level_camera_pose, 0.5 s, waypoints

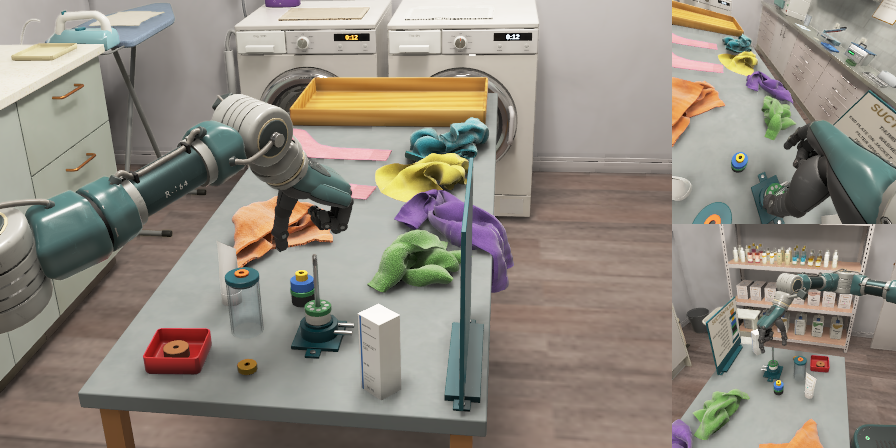R -58 482 1047, -15 96 23, 84 0 54, 47, tips 15 5 124, 15 89 125, 6 44 74, -10 40 66, -22 39 60. Base. Camera 629, -2 41 91, 100 5 0
R485621512485596523584500554047t500500500i500500500m500500500r500500500l500500500 B500500500

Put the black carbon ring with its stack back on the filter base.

R480634530500600500584500554047l501500499
